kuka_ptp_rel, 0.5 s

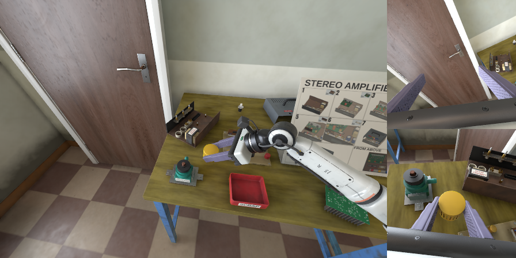R joints 20 48 -28 114 -114 59 -18, 497 -150 854, 44 58 -69, 80 -60 0, 55. L joints 36 78 39 139 -83 91 17, 360 305 1289, 92 -24 -32, -34 -88 -33, 128. Torso joints 344. Base. Head -11 43. Camera 151 -16 1318, 72 -14 -68, -19 -98 0

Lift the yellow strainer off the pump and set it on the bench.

R: PTP_REL {A1 -2.32, A2 -0.83, A3 -1.04, A4 -2.74, A5 -0.48, A6 -3.42, A7 -3.16}
R: GRIP(82.0)
L: PTP_REL {A1 0.01, A2 0.07, A3 -0.04, A4 0.01, A5 0.01, A6 -0.06, A7 0.04}
